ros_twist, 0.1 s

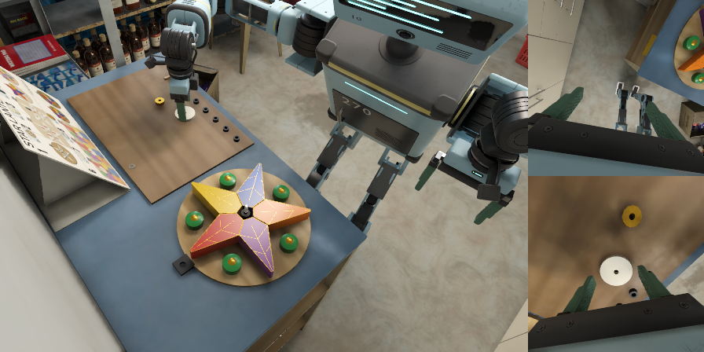R 380 -468 42, 0 0 -100, -81 -59 0, 74. L 376 251 238, 0 0 -100, 0 -100 0, 110. Base. Camera 934 151 784, -53 -30 -79, -59 80 9

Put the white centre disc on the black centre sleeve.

right_twist: {linear: {x: 0.003, y: -0.006, z: -0.055}, angular: {x: 0.00, y: 0.00, z: 0.00}}
right_gripper: {position: 0.074}
left_twist: {linear: {x: 0.000, y: 0.000, z: 0.000}, angular: {x: 0.00, y: 0.00, z: 0.00}}
left_gripper: {position: 0.110}
cmd_vel: {linear: {x: 0.000, y: 0.000}, angular: {z: 0.00}}
